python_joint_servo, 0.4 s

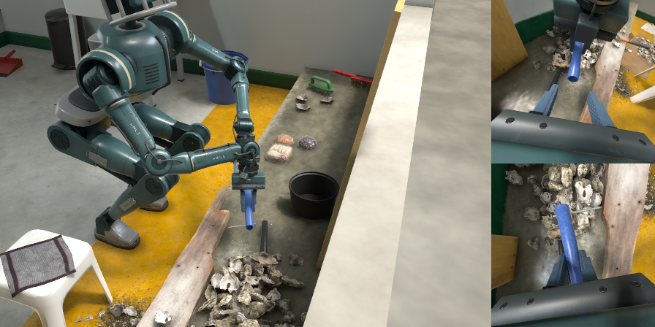R joints 40 15 -50 74 19 -99 -73, 521 -173 365, 13 -31 -94, -93 -37 -1, 23. L joints 53 31 -93 89 -116 16 -8, 461 -33 378, 30 -75 -59, -93 -37 0, 55. Torso joints 9. Camera 943 -1464 1453, -27 79 -55, 94 33 2
right.servo_j([0.703, 0.254, -0.872, 1.291, 0.338, -1.724, -1.282])
right.gripper.move(0.023)
left.servo_j([0.930, 0.533, -1.625, 1.561, -2.024, 0.279, -0.142])
left.gripper.move(0.055)
torso.move(0.009)

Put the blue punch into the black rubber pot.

right.servo_j([0.703, 0.255, -0.872, 1.294, 0.339, -1.727, -1.283])
right.gripper.move(0.000)
left.servo_j([0.962, 0.380, -1.649, 1.404, -1.988, 0.277, -0.144])
torso.move(0.008)
